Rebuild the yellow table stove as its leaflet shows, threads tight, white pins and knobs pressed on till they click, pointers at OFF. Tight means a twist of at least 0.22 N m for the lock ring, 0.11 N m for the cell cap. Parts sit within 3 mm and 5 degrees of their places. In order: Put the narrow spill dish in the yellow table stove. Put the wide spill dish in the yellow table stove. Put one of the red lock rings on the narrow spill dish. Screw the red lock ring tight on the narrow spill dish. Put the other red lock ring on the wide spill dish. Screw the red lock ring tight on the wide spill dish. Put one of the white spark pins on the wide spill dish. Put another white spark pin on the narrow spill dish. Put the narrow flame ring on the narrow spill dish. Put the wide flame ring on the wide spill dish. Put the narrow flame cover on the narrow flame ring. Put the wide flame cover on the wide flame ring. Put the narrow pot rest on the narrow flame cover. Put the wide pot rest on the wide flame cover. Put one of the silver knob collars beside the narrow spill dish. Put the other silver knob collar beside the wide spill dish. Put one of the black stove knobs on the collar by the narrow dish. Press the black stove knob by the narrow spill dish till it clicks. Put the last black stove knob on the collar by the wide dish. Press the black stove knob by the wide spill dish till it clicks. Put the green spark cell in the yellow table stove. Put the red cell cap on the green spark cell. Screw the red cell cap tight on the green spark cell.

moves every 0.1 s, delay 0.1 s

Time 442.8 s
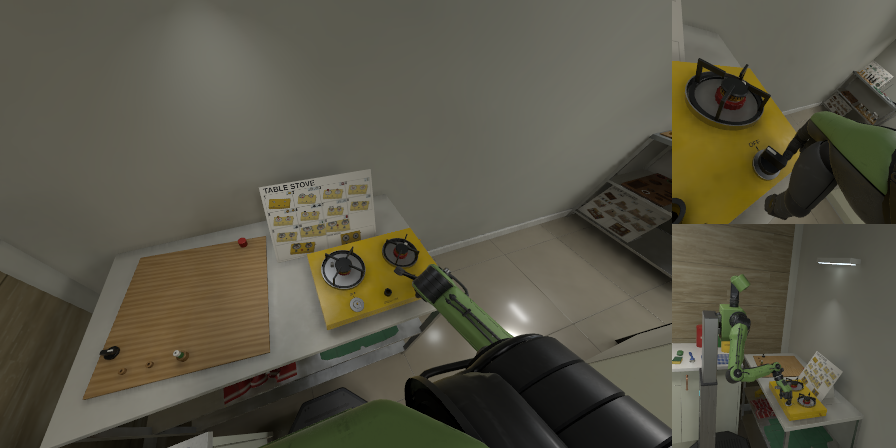C548 R568664331500600500566500575032t515514625i515579625m507544574r490540566e592615249 E482548

R499500497500498500500
R498500497
hold
hold
hold
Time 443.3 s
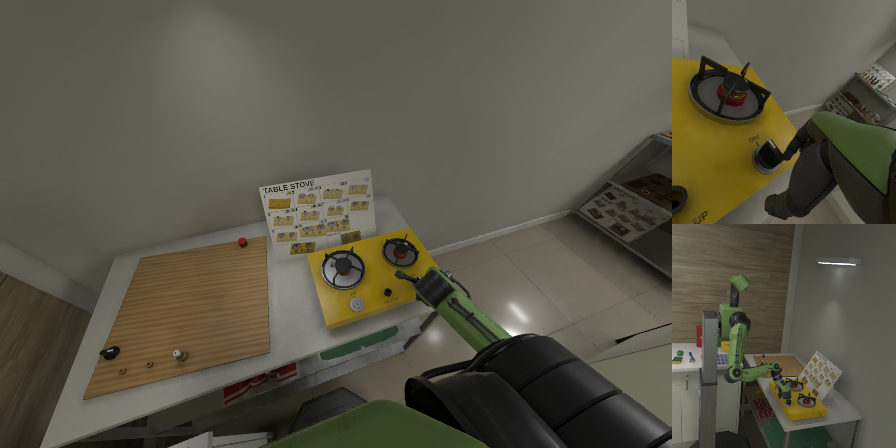C548 R568664329500600500565500576032t515514625i515579625m507544574r490540566e594614247 E482548

hold
R500500500
R500500501
R501499503500502500500
R501496504500505500500
R500491503500507500500
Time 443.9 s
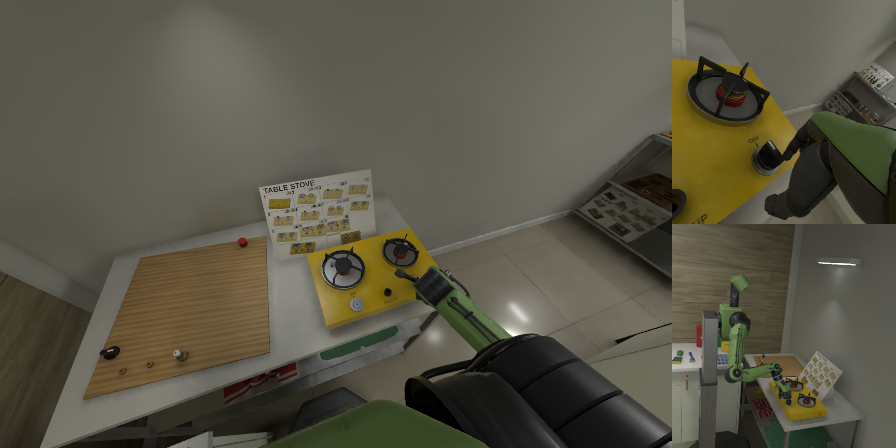C548 R568664330500600500566500575032t515514625i515579625m507544574r490540566e593614248 E482548

R498488503500506500500
R496488503
R496491503
hold
hold
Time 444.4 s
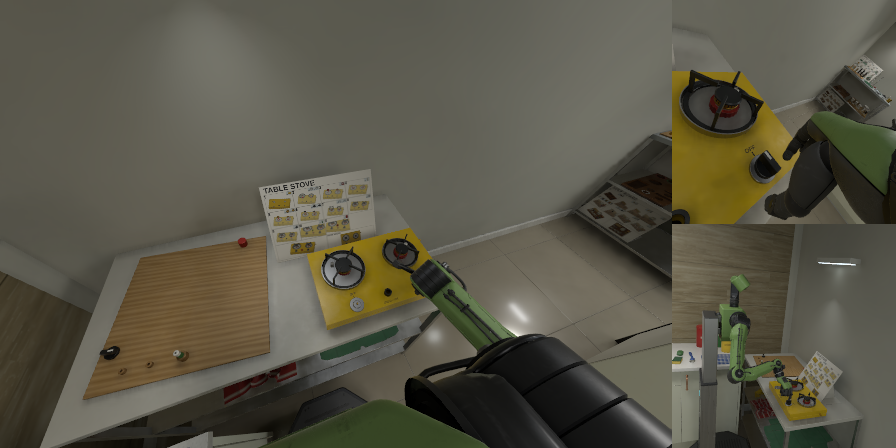C548 R567659331500600500571500570032t515514625i515579625m507544574r490540566e591616251 E482548

hold
R502502504500502500500
R504505507
R503511501500497500500
R502515493500492500500
R501511490500492500500
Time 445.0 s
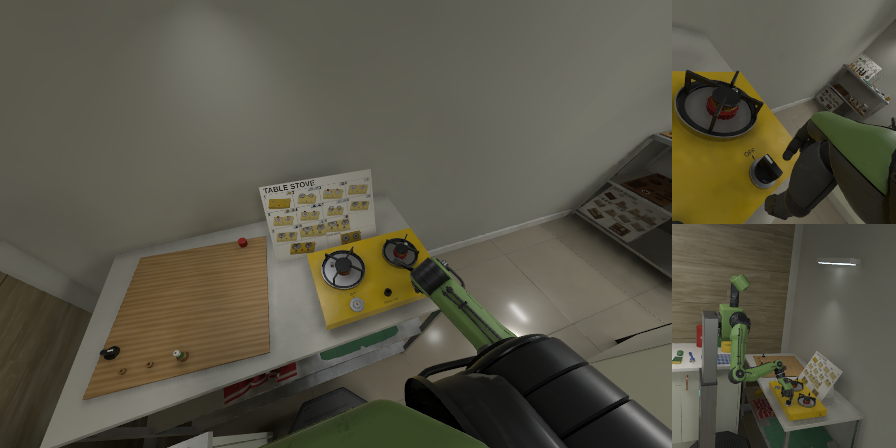C548 R568661332500600500571500570032t515514625i515579625m507544574r490540566e591616251 E482548

R500504493
R499500496500498500500
R498500498
R499500499500499500500
hold
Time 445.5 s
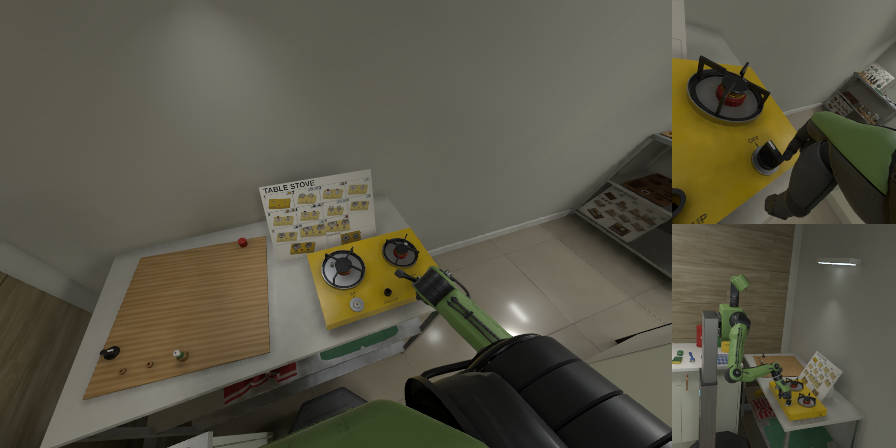C548 R568664329500600500565500576032t515514625i515579625m507544574r490540566e593614248 E482548

R500500499
hold
hold
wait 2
R500500499
hold
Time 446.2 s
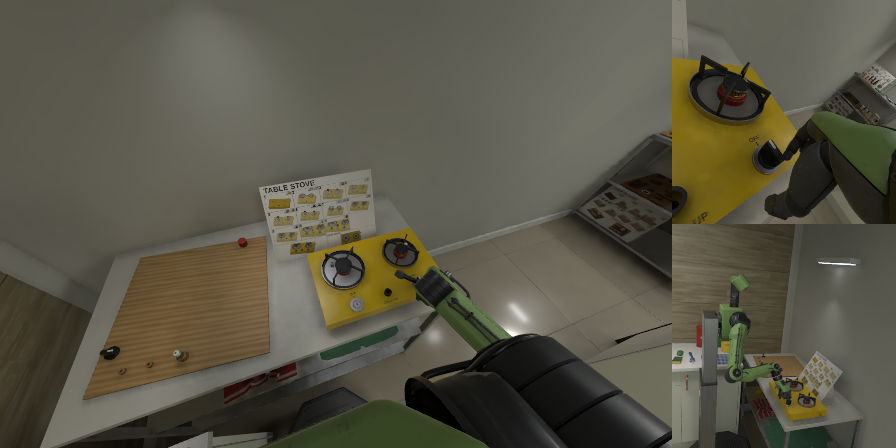C548 R568664329500600500565500576032t515514625i515579625m507544574r490540566e594614247 E482548

hold
hold
R500499502500501500500
R501497504500503500500
R500493504500506500500
R499489503500507500500
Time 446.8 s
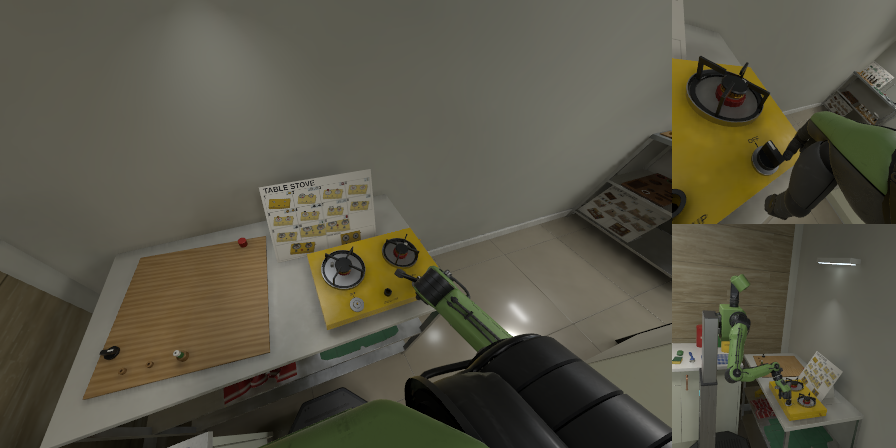C548 R568664329500600500566500575032t515514625i515579625m507544574r490540566e593614248 E482548

R497488503500505500500
R496490503
R497494502
hold
hold
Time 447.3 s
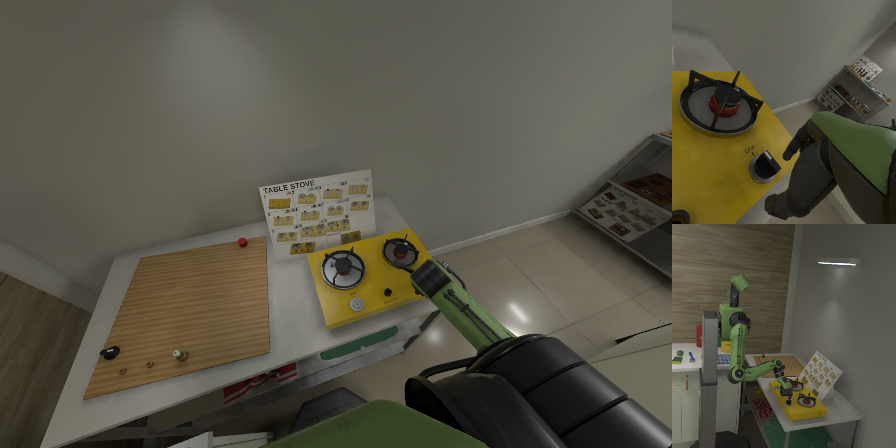C548 R567659331500600500571500570032t515514625i515579625m507544574r490540566e591616251 E482548

R502502504500502500500
R503505507
R503511502500497500500
R502515493500491500500
R501511490500492500500
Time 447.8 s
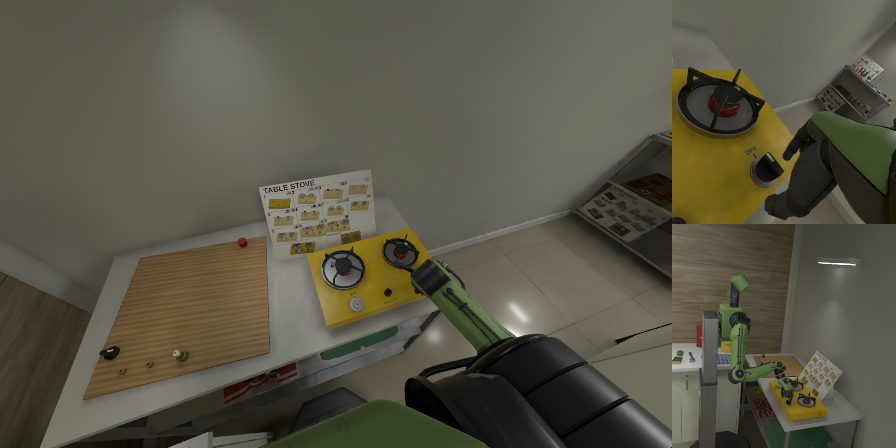C548 R568662332500600500570500572032t515514625i515579625m507544574r490540566e591616251 E482548

R500504493
R499500496500498500500
R499500498
R499500498500499500500
hold
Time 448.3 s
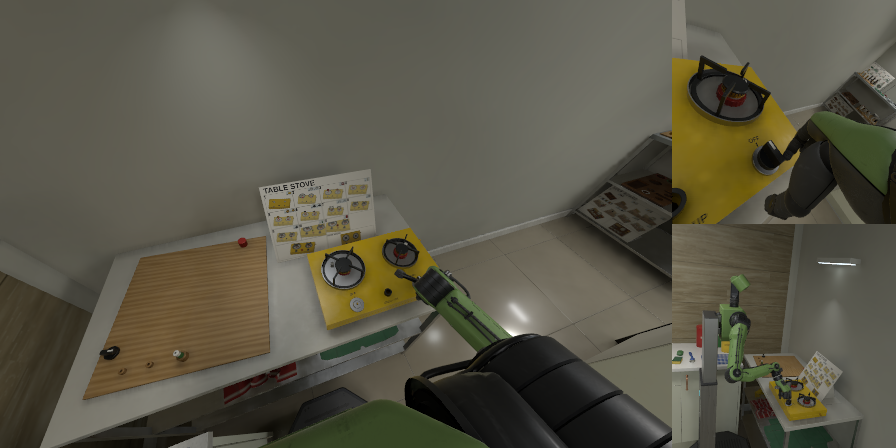C548 R568664329500600500565500576032t515514625i515579625m507544574r490540566e593614248 E482548

R500500499
hold
R500500501
R500499503500502500500
R501498504500503500500
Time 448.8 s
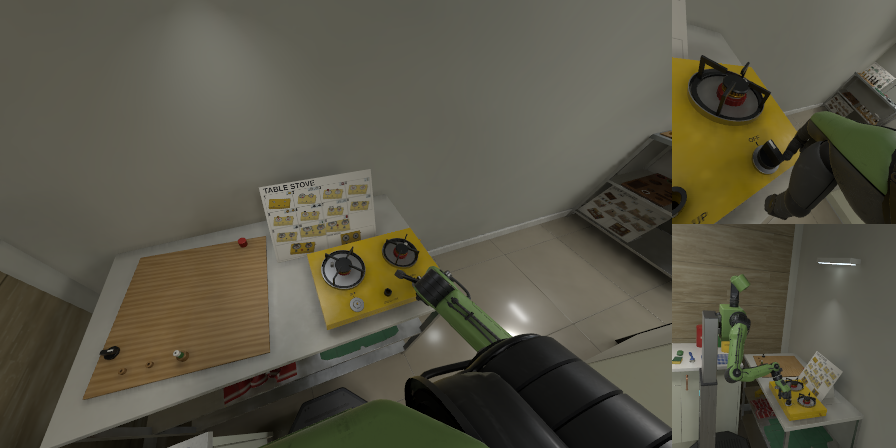C548 R568664329500600500565500576032t515514625i515579625m507544574r490540566e594614247 E482548

R500494504500505500500
R499489503500506500500
R497488502500505500500
R496490502
R497494501
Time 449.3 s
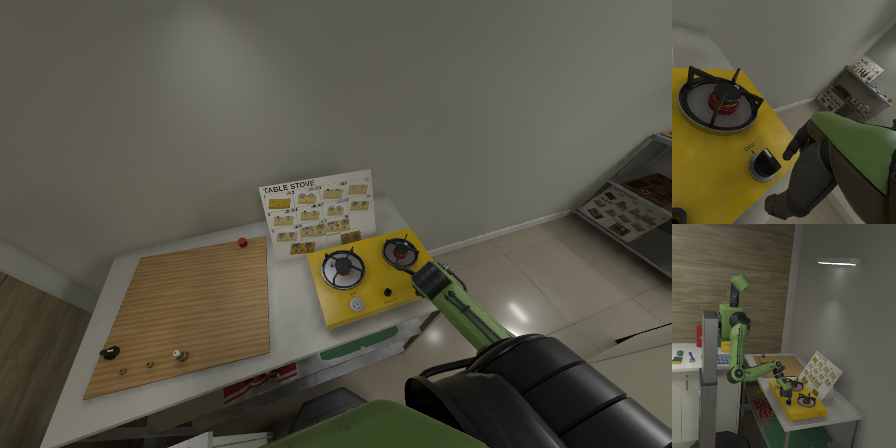C548 R567660331500600500571500570032t515514625i515579625m507544574r490540566e592615250 E482548

R498497500
hold
hold
R502502504500502500500
R504505507
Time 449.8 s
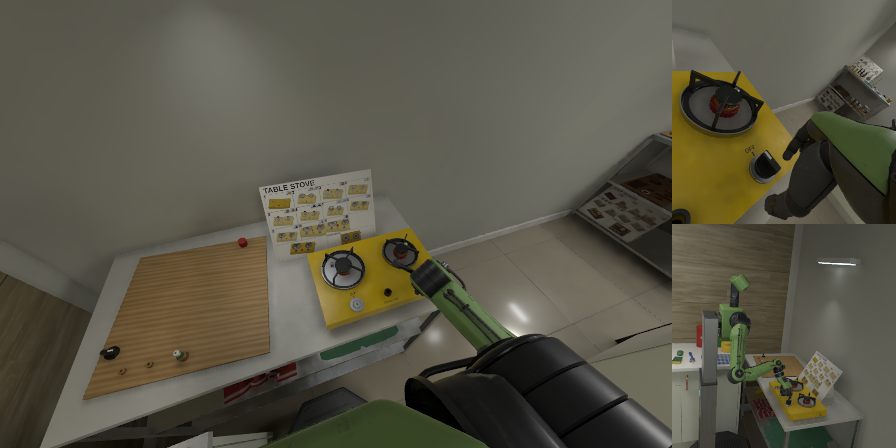C548 R567659331500600500571500570032t515514625i515579625m507544574r490540566e591616251 E482548

R504511502500497500500
R502515493500491500500
R501511490500492500500
R500504493
R499500496500498500500
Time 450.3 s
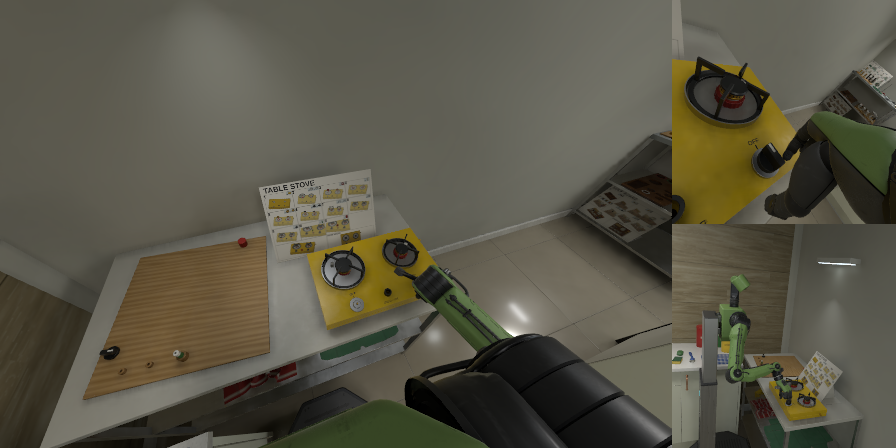C548 R568664330500600500566500575032t515514625i515579625m507544574r490540566e592615249 E482548

R499500498
hold
hold
R500499501500502500500
R501498504500504500500
